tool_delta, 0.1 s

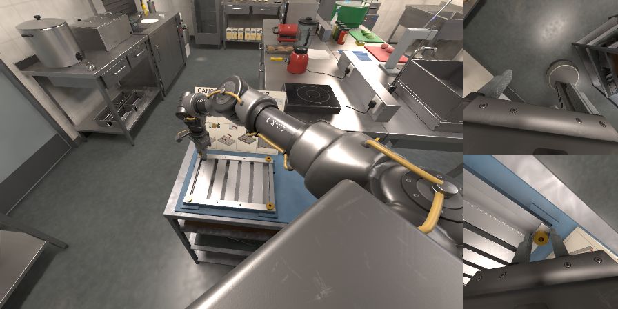R -141 637 583, 0 100 0, -67 0 74, 36. L -600 374 -51, 0 100 0, 82 0 57, 110. Base. Head -35 48. Camera 700, 0 74 67, 100 0 0

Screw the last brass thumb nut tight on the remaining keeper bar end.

R500500499501501485464 L500500500500500500500 B500500500
